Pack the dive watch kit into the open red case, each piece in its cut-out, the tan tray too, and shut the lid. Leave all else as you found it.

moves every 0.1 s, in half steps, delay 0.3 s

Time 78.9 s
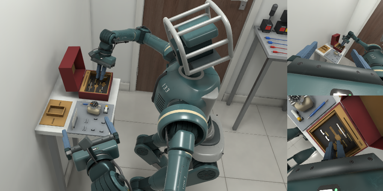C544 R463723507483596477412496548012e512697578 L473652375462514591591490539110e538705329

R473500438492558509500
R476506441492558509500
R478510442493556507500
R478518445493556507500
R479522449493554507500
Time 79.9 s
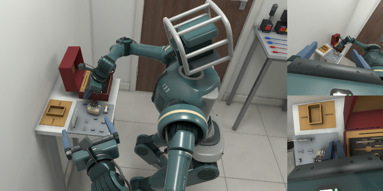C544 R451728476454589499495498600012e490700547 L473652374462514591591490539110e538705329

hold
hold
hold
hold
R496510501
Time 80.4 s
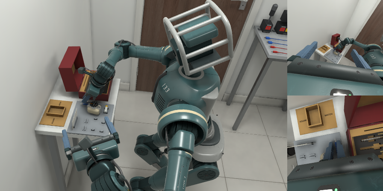C544 R450730475454589501501499600012e489701546 L473652375462514591591490539110e538705329

R492522500
R492524500
R493520499500502500500
R494514500
R497510500
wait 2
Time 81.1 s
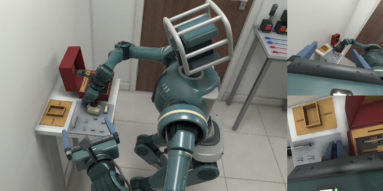C544 R448735475454589502502499600012e490704546 L473652375462514591591490539110e538705329

R500500500500500500496
hold
R500500500500500500497
R500500500500500500497
hold
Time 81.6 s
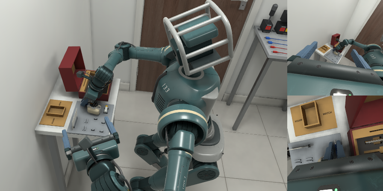C544 R448736475454589502502499600007e490704546 L473652375462514591591490539110e538705329

hold
R500500500500500500504
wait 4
R501476501500498500500
R503454503500492500500
R504442510500476500500
R506448520500460500500
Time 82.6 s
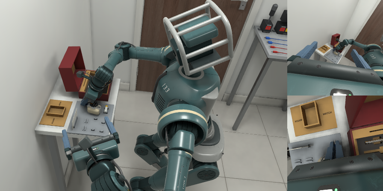C544 R448735475454589502502499600006e490704546 L473652375462514591591490539110e538705329

R510464527500448500500
R512482528500444500500
R513494529499444499500
R513498529499442499500
R515500531500442500500
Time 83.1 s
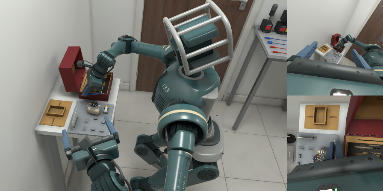C544 R450723480456589485466499594006e494698557 L473652375462514591591490539110e538705329

R515500531500442500500
R515500531500442500500
R516502532500442500500
R516508532500442500500
R515512531500442500500
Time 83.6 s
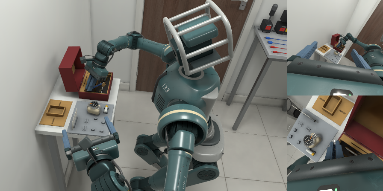C544 R454723488471589465424500565006e504700570 L473652375462514591591490539110e538705329

R513518527500444500500
R513522524500446500500
R512526520501456499500
R507526515503468500500
R504522507501482501500
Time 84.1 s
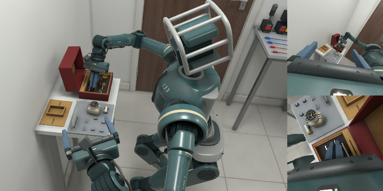C544 R458726495492588454402501519006e509703574 L473652375462514591591490539110e538705329

R503516503
R501510501
R499504501500500500500
hold
hold
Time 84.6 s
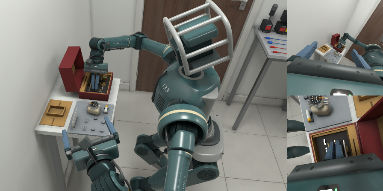C544 R459731497499589454400501504006e510704575 L473652375462514591591490539110e538705329

hold
R500502500
R500506500500498500500
R500510500
R500508500500500500510
R500504500500500500507
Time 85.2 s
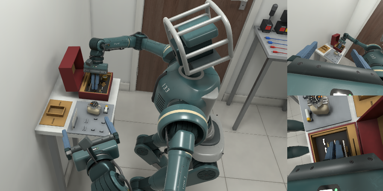C544 R459732498499589454400501503006e510705575 L473652375462514591591490539110e538705329

R500502500
hold
hold
hold
R504486496501500504504
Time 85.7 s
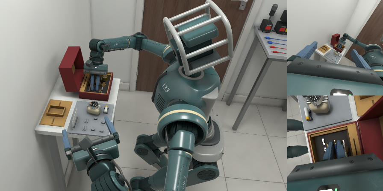C544 R459733498500589454400501503013e510705575 L473652375462514591591490539110e538705329

R511468486503500508500
R525454466507502518500
R540452447510502527500
R551468433512502534500
R558488425512504537500
R559502424512504537500e460486458
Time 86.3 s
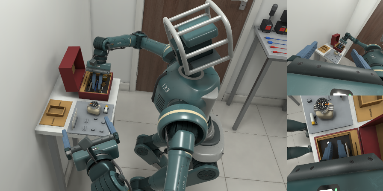C544 R464725491488590458401488503017e509702574 L473652375462514591591490539110e538705329

R557508427510502532500
R543512444509502525500
R529516461506502517500
R515516481503502508500
R507514493
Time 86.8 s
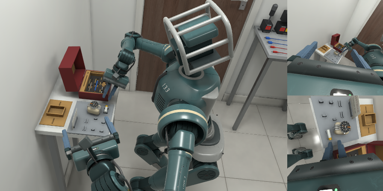C544 R477724474462586467408461503017e500699566 L473652374462514591591490539110e538705330

R501508499
hold
hold
hold
hold
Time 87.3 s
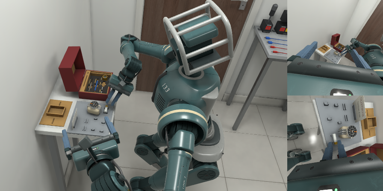C544 R480727470457585470411455503017e496700559 L473652375462514591591490539110e538705330

R493512490
R488524483
R486528483
R488522489
R491516494500498500500
R494510497
hold
